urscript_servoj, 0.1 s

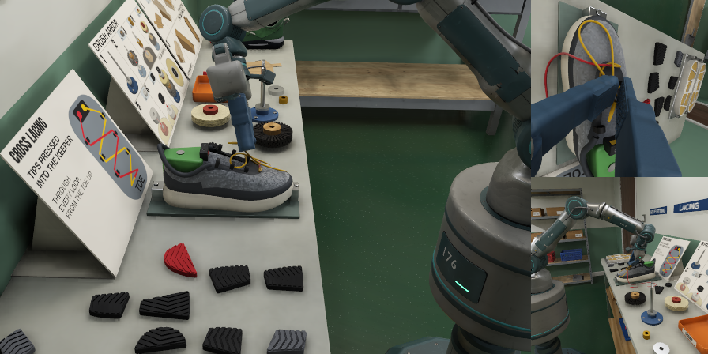R joints 36 43 75 30 88 -20, 560 -236 978, 0 63 -78, 41 71 57, 4. Torso joints 118. Base. Camera 849 650 1502, -29 -79 -54, -94 34 2
servoj([0.6363, 0.7499, 1.3066, 0.5259, 1.5354, -0.3561])
rq_move(245)
set_torso([0.118])
set_base([0.000, 0.000, 0.0000])

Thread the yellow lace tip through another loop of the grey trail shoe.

servoj([0.6244, 0.7535, 1.2920, 0.4972, 1.5177, -0.2789])
rq_move(244)
set_base([0.000, 0.000, 0.0001])
